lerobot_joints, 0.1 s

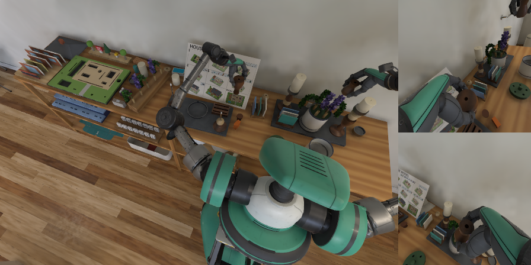R joints 131 51 -80 87 103 -80 39, 562 -166 1188, -6 35 -93, 99 17 1, 33, tips 15 20 124, 24 68 125, 5 68 125, -10 43 56, -22 42 51. L joints 107 63 -64 84 111 -83 3, 558 267 1088, -17 -31 -93, -87 50 -1, 49, tips 16 -13 124, 24 -77 126, 6 -77 125, -10 -43 56, -22 -42 51. Torso joints 172. Base. Camera -153 172 1815, 45 20 -87, 36 -93 -2
{"right_j1.pos": 130.8, "right_j2.pos": 51.3, "right_j3.pos": -80.3, "right_j4.pos": 87.0, "right_j5.pos": 103.3, "right_j6.pos": -80.1, "right_j7.pos": 38.6, "right_grip.pos": 34, "right_thumb_x.pos": 14.5, "right_thumb_y.pos": 19.9, "right_thumb_z.pos": 124.4, "right_index_x.pos": 24.1, "right_index_y.pos": 67.6, "right_index_z.pos": 125.5, "right_middle_x.pos": 5.5, "right_middle_y.pos": 67.9, "right_middle_z.pos": 125.1, "right_ring_x.pos": -10.4, "right_ring_y.pos": 42.6, "right_ring_z.pos": 55.7, "right_little_x.pos": -22.2, "right_little_y.pos": 42.1, "right_little_z.pos": 50.6, "left_j1.pos": 106.5, "left_j2.pos": 62.5, "left_j3.pos": -64.4, "left_j4.pos": 83.6, "left_j5.pos": 110.8, "left_j6.pos": -82.8, "left_j7.pos": 2.6, "left_grip.pos": 51, "left_thumb_x.pos": 16.1, "left_thumb_y.pos": -13.4, "left_thumb_z.pos": 124.5, "left_index_x.pos": 23.7, "left_index_y.pos": -77.5, "left_index_z.pos": 125.5, "left_middle_x.pos": 6.3, "left_middle_y.pos": -77.0, "left_middle_z.pos": 125.3, "left_ring_x.pos": -10.1, "left_ring_y.pos": -42.6, "left_ring_z.pos": 55.8, "left_little_x.pos": -22.1, "left_little_y.pos": -42.0, "left_little_z.pos": 50.6, "t1.pos": 171.6, "forward.pos": 0.0, "left.pos": 0.0, "turn_left.pos": 0.0}

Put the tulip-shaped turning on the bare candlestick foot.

{"right_j1.pos": 130.8, "right_j2.pos": 51.3, "right_j3.pos": -80.3, "right_j4.pos": 87.0, "right_j5.pos": 103.3, "right_j6.pos": -80.1, "right_j7.pos": 38.6, "right_grip.pos": 19, "right_thumb_x.pos": 15.5, "right_thumb_y.pos": 35.9, "right_thumb_z.pos": 121.4, "right_index_x.pos": 22.9, "right_index_y.pos": 59.6, "right_index_z.pos": 123.5, "right_middle_x.pos": 5.4, "right_middle_y.pos": 60.2, "right_middle_z.pos": 122.4, "right_ring_x.pos": -10.6, "right_ring_y.pos": 42.8, "right_ring_z.pos": 55.6, "right_little_x.pos": -21.6, "right_little_y.pos": 41.7, "right_little_z.pos": 50.8, "left_j1.pos": 106.5, "left_j2.pos": 62.6, "left_j3.pos": -64.4, "left_j4.pos": 83.6, "left_j5.pos": 110.8, "left_j6.pos": -82.8, "left_j7.pos": 2.6, "left_grip.pos": 35, "left_thumb_x.pos": 17.3, "left_thumb_y.pos": -29.5, "left_thumb_z.pos": 122.5, "left_index_x.pos": 22.9, "left_index_y.pos": -70.1, "left_index_z.pos": 124.7, "left_middle_x.pos": 6.3, "left_middle_y.pos": -68.9, "left_middle_z.pos": 123.5, "left_ring_x.pos": -10.6, "left_ring_y.pos": -42.1, "left_ring_z.pos": 56.3, "left_little_x.pos": -21.7, "left_little_y.pos": -42.0, "left_little_z.pos": 50.5, "t1.pos": 171.7, "forward.pos": -3.4, "left.pos": 55.9, "turn_left.pos": 0.0}
